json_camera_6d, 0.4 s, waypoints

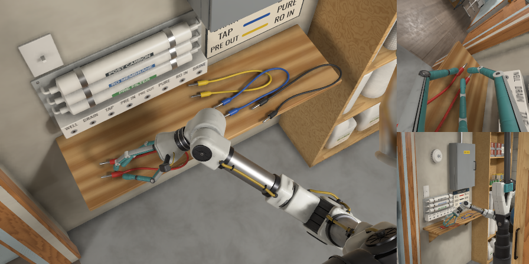R -205 101 1364, -79 38 47, -44 -90 -2, 26, tips 0 -19 200, 17 10 200, -17 10 200. Base. Camera 2092, 0 -43 -90
{"arm": {"position": [-0.205, 0.101, 1.364], "rotation": [-0.413, 0.225, -0.883, -0.445, -0.896, -0.020], "gripper": 0.026, "thumb": [0.000, -0.019, 0.200], "index": [0.017, 0.010, 0.200], "middle": [-0.017, 0.010, 0.200]}, "base": [0.000, 0.000, 0.000]}

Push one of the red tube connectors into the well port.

{"arm": {"position": [-0.221, 0.112, 1.380], "rotation": [-0.414, 0.226, -0.882, -0.444, -0.896, -0.021], "gripper": 0.026, "thumb": [0.000, -0.019, 0.200], "index": [0.017, 0.010, 0.200], "middle": [-0.017, 0.010, 0.200]}, "base": [0.000, 0.000, 0.000]}
